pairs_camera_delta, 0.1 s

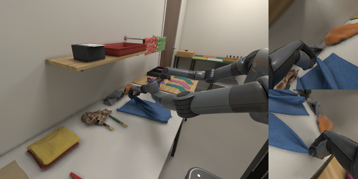R 205 11 1183, -1 90 44, -100 2 -6, 0, tips 16 37 124, 24 51 125, 6 51 126, -13 47 121. L -10 54 966, -36 73 59, 74 60 -30, 0, tips 18 -46 119, 25 -61 126, 6 -59 126, -13 -52 121. Base. Camera 1317, 2 -90 -43

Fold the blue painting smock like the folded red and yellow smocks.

R: position x=+0 y=+5 z=+2 rotation rx=-0.3 ry=+0.1 rz=-0.2 thumb thumb_x=+8 thumb_y=+43 thumb_z=-25 index index_x=-2 index_y=-23 index_z=-13 middle middle_x=+0 middle_y=-16 middle_z=-9 ring ring_x=-1 ring_y=+0 ring_z=+0 | L: position x=-18 y=+18 z=-3 rotation rx=+3.7 ry=-6.1 rz=-2.2 thumb thumb_x=+4 thumb_y=-27 thumb_z=-15 index index_x=-2 index_y=+27 index_z=-12 middle middle_x=+0 middle_y=+15 middle_z=-7 ring ring_x=+0 ring_y=+1 ring_z=+0
